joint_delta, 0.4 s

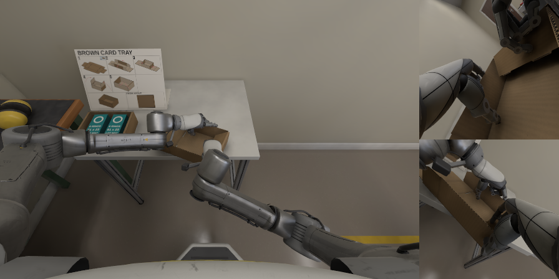R joints 18 11 -59 116 -19 -94 65, 495 10 46, 14 5 -99, 99 -5 13, 25, tips 15 25 122, 16 83 126, 7 47 80, -11 43 69. L joints 53 45 -86 91 21 4 26, 653 27 42, 36 -37 -86, -14 88 -45, 70, tips 9 7 133, 16 -110 134, 6 -48 81, -11 -43 71. Torso joints 756. Base. Head 0 52. Camera 123 3 649, 62 0 -79, 0 -100 0

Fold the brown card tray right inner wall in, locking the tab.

R522541519554657482374499t500499500i500497498m500500500r500500504 L487486498473504527491485t501498501i505511503m500501500 T499 B500500500
